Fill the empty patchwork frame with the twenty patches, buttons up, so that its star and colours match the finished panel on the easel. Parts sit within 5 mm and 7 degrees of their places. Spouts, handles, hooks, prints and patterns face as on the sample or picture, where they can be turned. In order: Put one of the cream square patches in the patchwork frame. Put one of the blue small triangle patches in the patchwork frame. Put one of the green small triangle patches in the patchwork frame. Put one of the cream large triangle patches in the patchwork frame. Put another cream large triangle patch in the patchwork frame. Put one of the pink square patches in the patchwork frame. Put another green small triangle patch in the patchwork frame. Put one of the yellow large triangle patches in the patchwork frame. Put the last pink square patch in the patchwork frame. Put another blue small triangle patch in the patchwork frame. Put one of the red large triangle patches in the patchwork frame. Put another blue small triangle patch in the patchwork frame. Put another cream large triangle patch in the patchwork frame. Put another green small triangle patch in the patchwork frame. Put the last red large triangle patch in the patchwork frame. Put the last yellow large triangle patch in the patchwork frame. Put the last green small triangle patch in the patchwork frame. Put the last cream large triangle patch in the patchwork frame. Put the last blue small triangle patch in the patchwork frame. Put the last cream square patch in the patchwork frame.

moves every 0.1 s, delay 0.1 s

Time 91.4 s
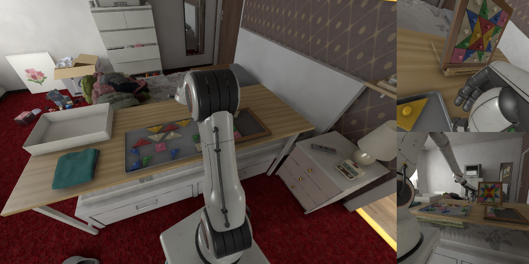C546 R494659439503600504550495586022t522545677i534588678m509588678r486557593l470555584e503544320

R459508508500496501500
R468508506501497501500
R476507505501497501500
R487504503
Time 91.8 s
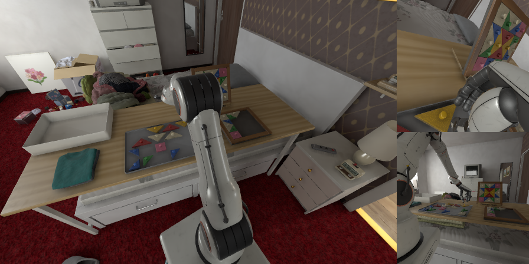C546 R478662443503600504546495589022t522545677i534588678m509588678r486557593l470555584e497548325

R494502501
hold
R500499499500499500500
hold
